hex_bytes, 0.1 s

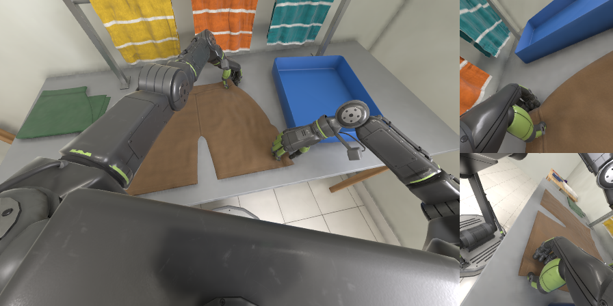R 198 493 247, -3 100 -2, -100 -3 -6, 31, tips 16 28 123, 21 73 125, 4 75 124, -12 74 122, -28 76 109. L 8 492 624, -1 100 0, -85 -1 -53, 35, tips 15 -23 123, 21 -71 125, 4 -75 125, -12 -73 122, -27 -75 109. Base. Head 10 62. Camera 507, 0 88 47, 100 0 0

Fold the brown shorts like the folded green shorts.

7FF80E7FE7EE8087FEFFF8098237EC7F37DF7F98007D67F88007E58008007E5800800800800800800800FFF8087CA7DF80082A7EA8008267ED80081A80080081B800800800800800800
